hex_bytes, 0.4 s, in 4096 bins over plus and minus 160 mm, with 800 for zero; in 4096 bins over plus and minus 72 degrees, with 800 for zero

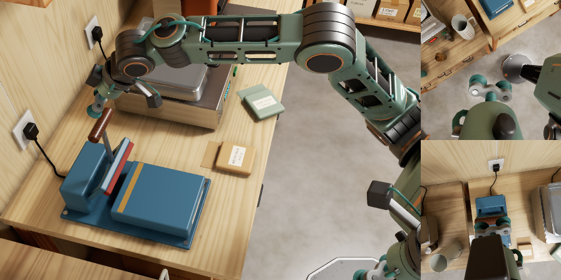R -237 680 644, -54 83 13, 15 -6 99, 40. L 226 567 224, -21 96 17, 86 10 50, 40. Camera 1045, 0 78 62, 100 -1 0

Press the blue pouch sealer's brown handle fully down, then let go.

8467BC85E7F8808897000800800800800800800000
